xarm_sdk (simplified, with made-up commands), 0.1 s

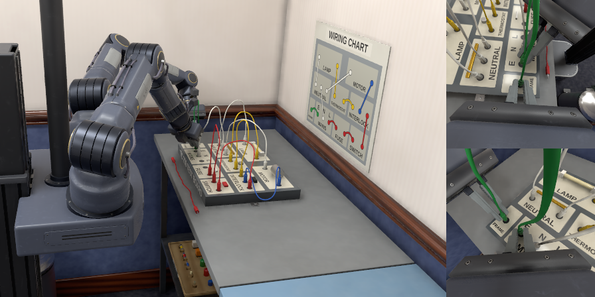R 420 389 68, 47 47 -75, 71 -71 0, 11. L 428 460 67, 0 -62 -79, -100 1 0, 11. Base. Camera 11 -1308 750, 27 89 -37, 96 -27 6
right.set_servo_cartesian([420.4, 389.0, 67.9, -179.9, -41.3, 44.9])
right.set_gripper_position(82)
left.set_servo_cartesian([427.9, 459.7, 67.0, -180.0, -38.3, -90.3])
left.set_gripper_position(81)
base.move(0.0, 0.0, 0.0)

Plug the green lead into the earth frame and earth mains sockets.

right.set_servo_cartesian([420.7, 389.1, 58.0, -179.8, -41.1, 44.9])
right.set_gripper_position(0)
left.set_servo_cartesian([428.2, 459.7, 59.1, -179.8, -38.2, -90.3])
left.set_gripper_position(0)
base.move(0.2, 0.2, 0.0)
